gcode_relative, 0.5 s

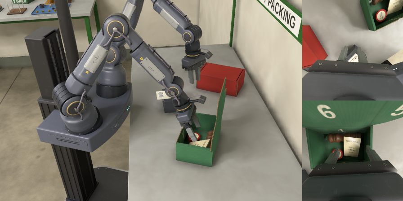R 532 -49 120, 39 1 -92, 6 -100 1, 84. L 463 221 204, 8 -3 -100, -51 -86 -2, 30. Base. Camera 748 -1066 986, -31 77 -56, 94 33 -6

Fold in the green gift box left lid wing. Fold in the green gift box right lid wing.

T1 G91 G1 X5.0 Y-90.8 Z75.6 A-3.4 B14.2 C34.0 S44.2
T2 G91 G1 X90.0 Y-30.7 Z37.2 A1.3 B4.0 C-35.3 S30.1
